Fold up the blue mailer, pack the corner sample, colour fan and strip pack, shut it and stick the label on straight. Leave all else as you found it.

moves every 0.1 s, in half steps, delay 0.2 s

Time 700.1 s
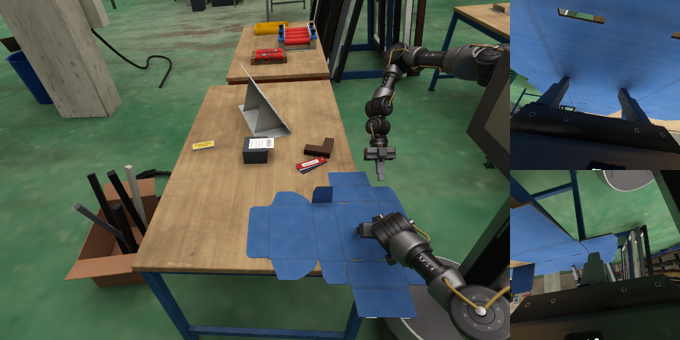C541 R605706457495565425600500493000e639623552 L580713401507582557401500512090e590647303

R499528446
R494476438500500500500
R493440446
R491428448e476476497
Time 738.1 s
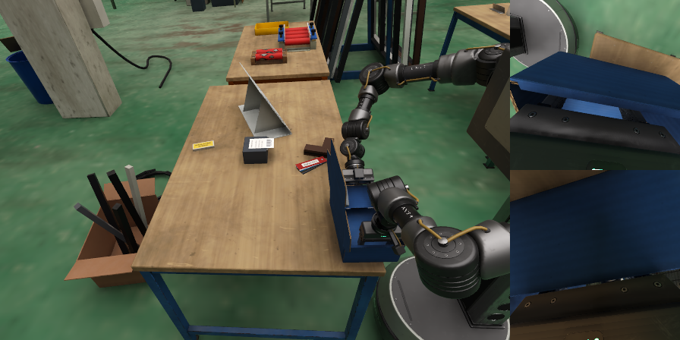C541 R574699419497549413600500496079e605630525 L578714386500600509400500503079e576629322

R507528514542500498500
R509526518542500498500e460460460
R509524518542500498500e457456454
R509524520542500498500
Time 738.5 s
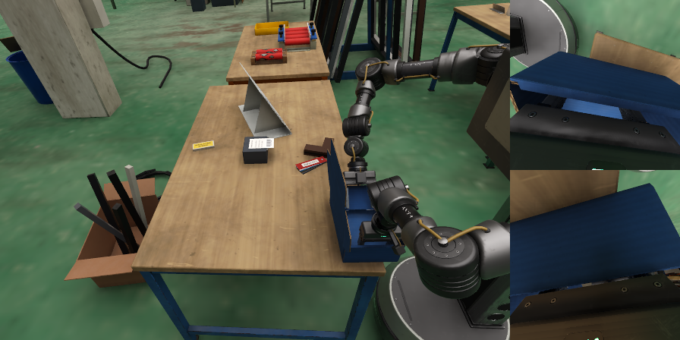C541 R575704422497571430600500496079e598623520 L578714386500600509400500503079e576629322

R509524520542500498500
R509520522540500498500
R509514518542500498500
R507508512542500496500 L500516502
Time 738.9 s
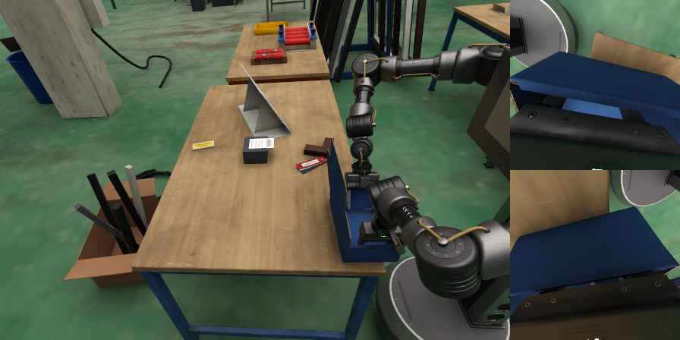C541 R578709425498588452600500497079e591616511 L578714386500600509400500503079e576629322

R502504508540500492500 L500502502e498492496
R503502510537498486500 L500488502502500498500e490468501
R501496512533498480500 L500480498496502492500e483448517
R503494512531496476500 L502480492487504485500e482446535
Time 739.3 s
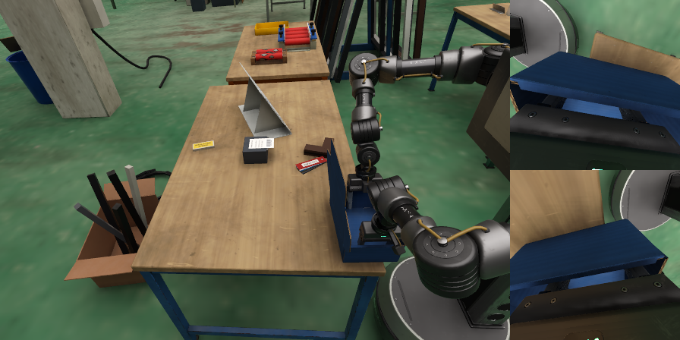C541 R579711428501597477600499497079e583610496 L578714386500600509400500503079e576628322

R503492512531496474500 L501486490481504479500e485452545
R503494510531496474460 L501490488481502479460e487456551
R500496506521500483460 L499490486481502479460e489454553
R500500506510500493460 L499490482481502479460e493460550
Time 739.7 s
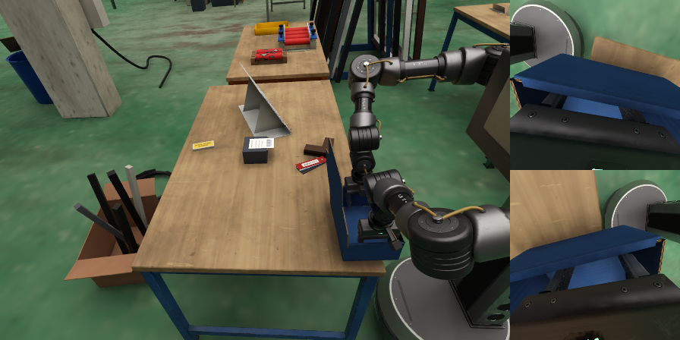C541 R579709430516599499599484498079e579606480 L578711385509600502400509504079e573619327

R502502508502500500460 Le496476536
R502504508500500500460 L500496492492500494460
R502504506500502500462 L500502494496500498460
R500504502 L500502496498498500461
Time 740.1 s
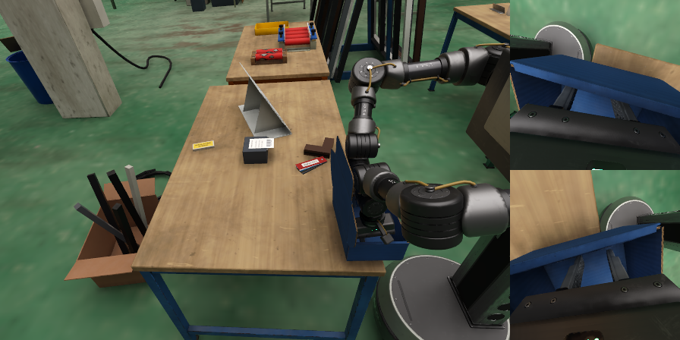C541 R579708430523597508597477497042e578605472 L578709383521597493402521505058e571612337

hold
hold
hold
R509504516502494500500 L514502491500498500500
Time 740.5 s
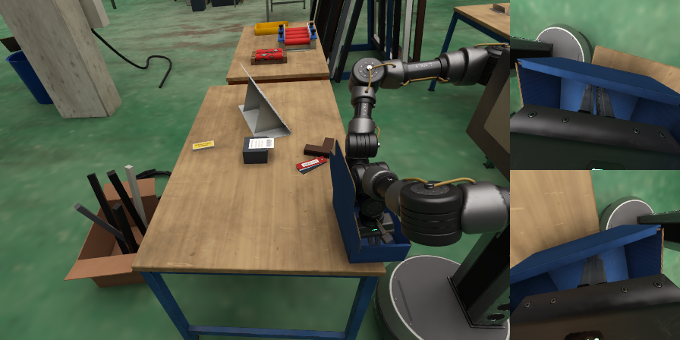C541 R580709431523597508597477496000e578605473 L577709382522597491403522503000e571611337

R516506531502490500500 L525504483500494500500
R514506541502492500500 L526506472498492500500
R507508550 L520510463
R499516550 L509512455
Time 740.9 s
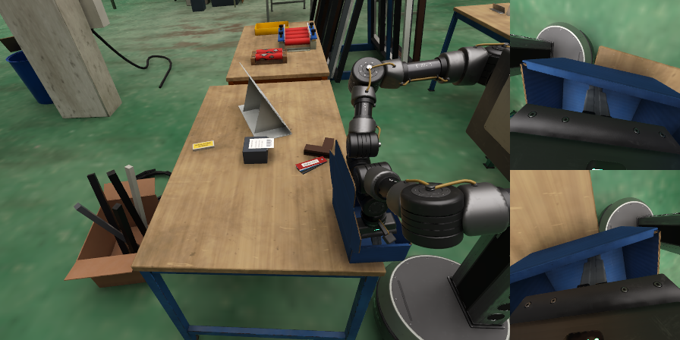C541 R581709431523597507597477500000e578605474 L580709383522597493403522502000e571612335

R497522544 L503514452
R498524528 L500514462
R501522522 L500514468
R501522518 L501518476
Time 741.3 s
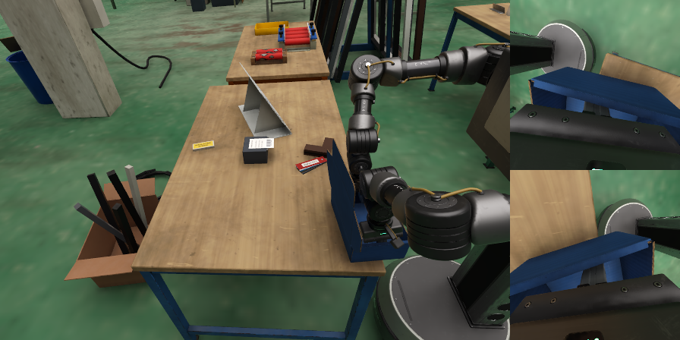C541 R582709435523597506597477501000e579605478 L582709380522597495402522500000e572613330

R501524518 L501524476
R501526518e500510492 L501528476
R501530518 L501528476
R501534518 L501528476
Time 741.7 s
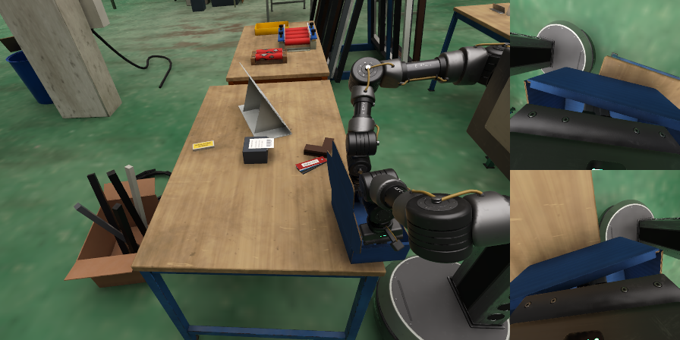C541 R582712435522597507598478501000e579607478 L582711379522597494402522500000e572614330

R503536518 L501532476
R505536518 L503536476494500496500
L503538476
R507532518 L505536476
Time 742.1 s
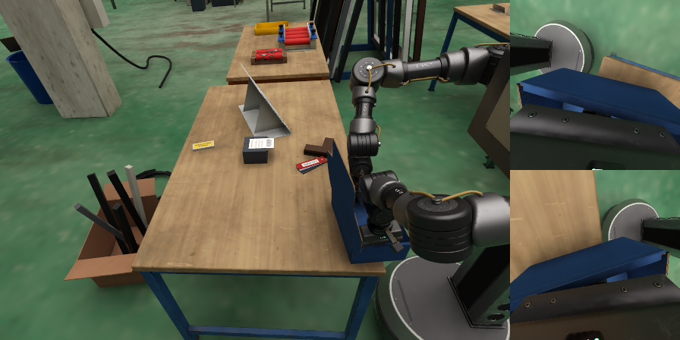C541 R581713435518598507598481501000e579607477 L582712379520598494402520500000e572615330

hold
hold
hold
L509532475
